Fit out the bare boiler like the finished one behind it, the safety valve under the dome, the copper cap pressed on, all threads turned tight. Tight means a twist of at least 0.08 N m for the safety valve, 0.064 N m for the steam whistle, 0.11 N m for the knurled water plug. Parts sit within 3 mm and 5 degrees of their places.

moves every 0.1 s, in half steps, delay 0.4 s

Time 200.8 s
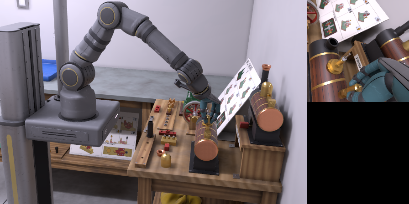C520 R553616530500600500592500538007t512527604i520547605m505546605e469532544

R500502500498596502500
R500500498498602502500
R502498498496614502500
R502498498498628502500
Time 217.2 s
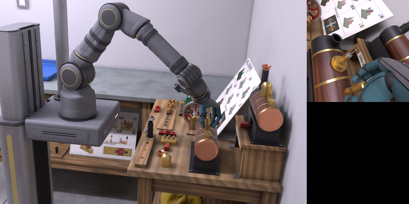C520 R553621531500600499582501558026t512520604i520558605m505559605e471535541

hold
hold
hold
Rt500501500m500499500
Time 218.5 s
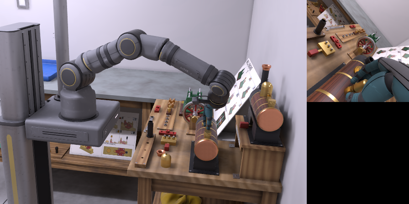C520 R552622530500600500502500600015t513525604i520553605m505552605e486553533

Rt500504499i500499500m500498499
Rt501516495i499495498m500493496
Rt502524491i498492496m499489494
Rt502521492
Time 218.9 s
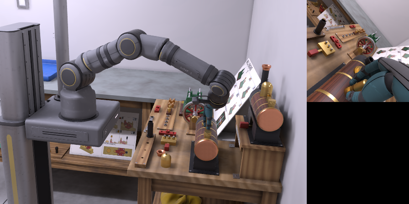C520 R552622531500600500502500600010t513526605i520549605m505548606e486553533

Rm499489494
R500500500500518500500i498492497
R500500500500546500500m500489495
R500500500500568500500
R502500500500578500500
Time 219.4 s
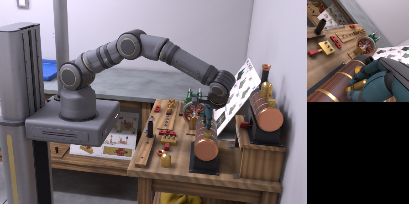C520 R552622530500600500502500600006t513529604i520547605m504547605e486553533

R502500500500580500500
R502500498498580500500t506522491i498491496m500487493
R500500500498578500500t507520493m500491495
R500498500500578500500t508521491m500489494
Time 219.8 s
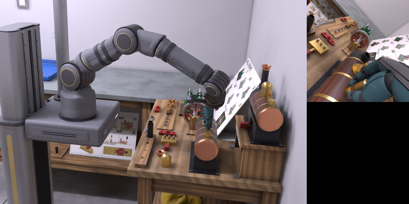C520 R552622530500600500523500597005t511529604i520547605m504547606e482548533

R500498500500578500500t509522490i498490495
R500498500500580500500t511525488i498489495m500487492
R502498500500580500500t512525488i497488494
R500498502500580500500i496487494
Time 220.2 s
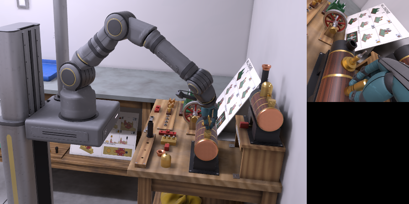C520 R552622530500600500566500575003t508530603i520546605m504546605e475538537

R495498506500578502500t511522489i496485493
R495498508500576502500t507521489i498488495m497489494
R497498508500558500500t508522489i498486494m497489494
R499498506500532500500
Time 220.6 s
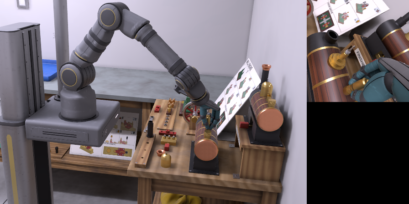C520 R553622529500600500594500534000t508534602i521548605m508544605e469532543

Rm501488494
hold
Rm500488493
Rt509519491i498488495m500489493
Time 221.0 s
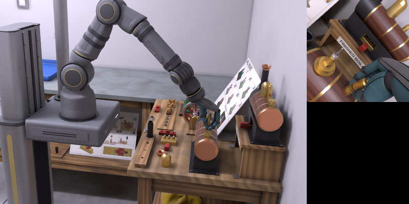C520 R553622529500600500599500489000t505536601i519547605m503543604e466530552

Rt504509497i499494498m500495497
Rt500499500i500501500m499500500
Rm500501500
R500498504t501499500i500502500m500502500
Rt501498500i500502500m500502500
Rt501496500i499504500m500503500
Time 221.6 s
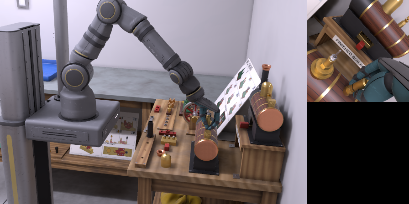C520 R553622529500600500599500484000t505536601i520547605m504543605e466530553

Rt506487502i500510500m500514500
Rt509483503m501513500
Rt510484502
Rt504494501
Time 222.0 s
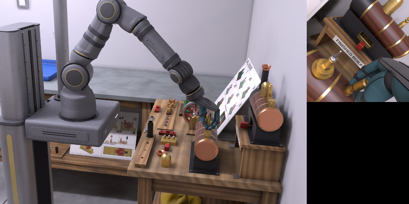C520 R552622530500600500599500484001t503534601i520550605m504546605e466530554

Rt501500501
hold
Rt500502500
hold
